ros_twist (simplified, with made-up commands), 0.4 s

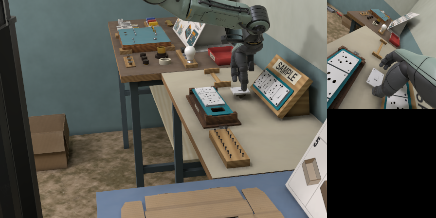R 600 336 56, 0 0 -100, -17 99 0, 75, tips 19 9 149, 31 103 150, 8 104 150, -14 49 79. Base. Camera 528 -1388 619, -10 93 -36, 99 9 -4

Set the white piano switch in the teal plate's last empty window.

twist: {linear: {x: -0.006, y: -0.001, z: -0.032}, angular: {x: 0.00, y: 0.00, z: 0.00}}
gripper: {position: 0.075}
thumb: {thumb_x: 0.000, thumb_y: 0.000, thumb_z: 0.000}
index: {index_x: 0.000, index_y: 0.000, index_z: 0.000}
middle: {middle_x: 0.000, middle_y: 0.000, middle_z: 0.000}
ring: {ring_x: 0.000, ring_y: 0.000, ring_z: 0.000}
cmd_vel: {linear: {x: 0.000, y: 0.000}, angular: {z: 0.000}}
